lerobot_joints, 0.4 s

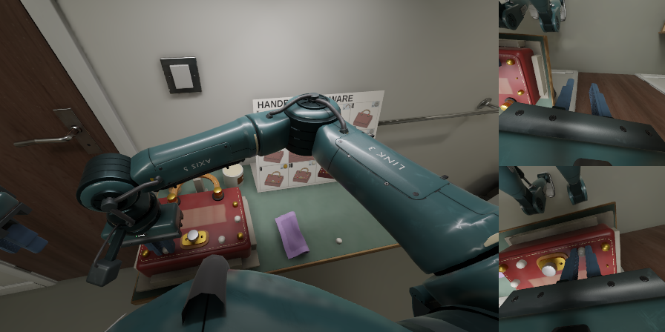R joints 92 -10 -94 96 -89 86 -75, 293 136 100, 0 0 -100, -1 100 0, 14. L joints 108 88 -95 131 -82 99 -146, 306 350 173, 0 1 -100, 16 99 1, 30. Torso joints 348. Base. Head -10 43. Camera 111 -14 481, 72 -13 -68, -18 -98 0
{"right_j1.pos": 91.8, "right_j2.pos": -9.6, "right_j3.pos": -94.0, "right_j4.pos": 95.6, "right_j5.pos": -88.6, "right_j6.pos": 85.6, "right_j7.pos": -75.4, "right_grip.pos": 13, "left_j1.pos": 108.1, "left_j2.pos": 88.3, "left_j3.pos": -95.4, "left_j4.pos": 131.3, "left_j5.pos": -81.6, "left_j6.pos": 99.3, "left_j7.pos": -145.7, "left_grip.pos": 27, "t1.pos": 347.9, "forward.pos": 0.0, "left.pos": 0.0, "turn_left.pos": 0.0, "pan.pos": -10.1, "tilt.pos": 43.0}

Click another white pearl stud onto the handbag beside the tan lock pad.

{"right_j1.pos": 90.7, "right_j2.pos": -9.8, "right_j3.pos": -95.2, "right_j4.pos": 95.2, "right_j5.pos": -89.6, "right_j6.pos": 84.7, "right_j7.pos": -75.6, "right_grip.pos": 0, "left_j1.pos": 108.0, "left_j2.pos": 88.2, "left_j3.pos": -95.5, "left_j4.pos": 131.1, "left_j5.pos": -81.7, "left_j6.pos": 99.2, "left_j7.pos": -145.9, "left_grip.pos": 27, "t1.pos": 347.6, "forward.pos": -0.1, "left.pos": -0.1, "turn_left.pos": 0.0, "pan.pos": -10.1, "tilt.pos": 43.0}
